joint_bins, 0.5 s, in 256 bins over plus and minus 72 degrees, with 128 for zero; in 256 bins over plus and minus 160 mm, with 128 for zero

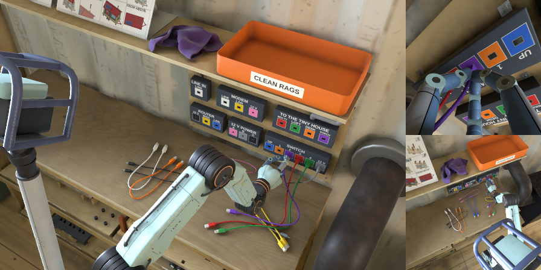R joints 17 49 101 -12 -68 -17, 700 -174 140, 100 -10 0, 4 40 92, 0, tips 0 -10 147, 3 1 144, -8 8 146. Torso joints 283. Base. Camera -358 -457 1298, 61 37 -70, 52 -86 0

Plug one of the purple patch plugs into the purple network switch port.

128 124 137 128 122 127 51 128 111 130 145 139 131 112 136 132 128 128 128 128
